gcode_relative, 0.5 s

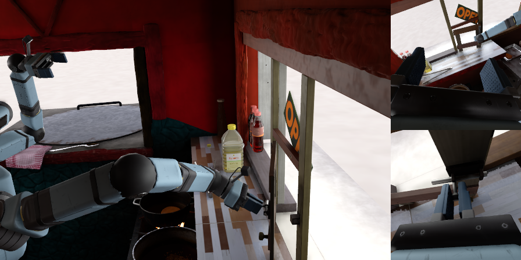R 669 -665 1299, 43 -75 -50, -87 -50 0, 12. L 448 96 1742, 47 -88 -7, -82 -41 -40, 94. Camera -191 -1251 1903, 68 66 -31, 68 -73 -6

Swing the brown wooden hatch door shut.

T1 G91 G1 X27.2 Y-51.4 Z-0.9 A-0.1 B0.1 C12.8 S0.0
T2 G91 G1 X0.0 Y-0.2 Z0.0
